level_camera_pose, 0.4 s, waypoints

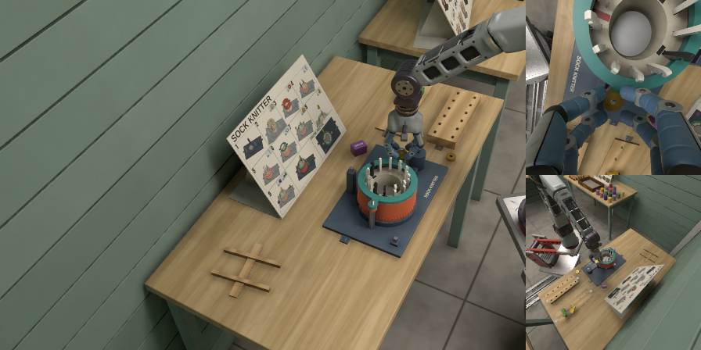R 271 1192 1193, 0 100 1, -98 0 18, 16, tips 18 -16 147, 18 16 146, -18 16 147, -18 -15 147. Camera 1335, -7 72 69, 99 10 0
R568798548500600501402500518016t500500500i500500500m500500500r500500500

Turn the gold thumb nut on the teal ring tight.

R568800548499600500423500437015t500499500m500501500r500499500
